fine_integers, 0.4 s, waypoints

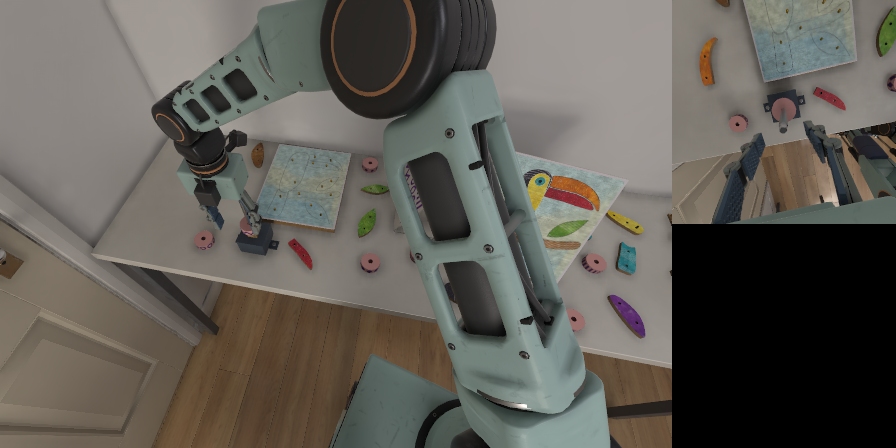R 241 519 138, 0 1 -100, 30 -96 -1, 69. Base. Camera -17 165 722, 49 23 -84, 43 -90 0
24107,51898,13815,-30979,-4683,-64,6948,0,0,0

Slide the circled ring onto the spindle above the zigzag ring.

16790,55344,11904,-31022,-4712,2,6948,-5,-27,0
